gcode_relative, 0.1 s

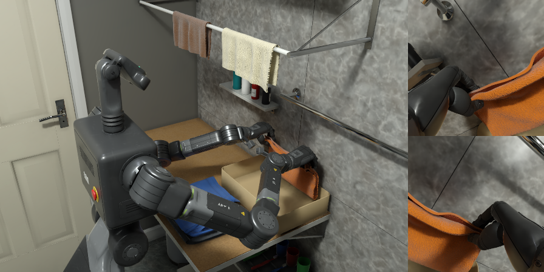R 703 -107 1004, 66 10 -75, 75 0 66, 5, tips 15 32 126, 22 51 126, 4 52 126, -13 48 122, -27 49 109. L 704 100 1004, 66 -4 -75, -75 1 -66, 6, tips 13 -29 125, 21 -50 126, 2 -50 126, -13 -47 121, -27 -85 110. Base. Camera -296 -1025 1806, 45 76 -46, 86 -51 -1

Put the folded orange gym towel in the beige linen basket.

T1 G91 G1 X2.3 Y0.2 Z-3.7 A0.0 B-0.1 C0.0 S0.0
T2 G91 G1 X2.9 Y-0.1 Z-3.5 A0.0 B0.0 C0.0 S0.0
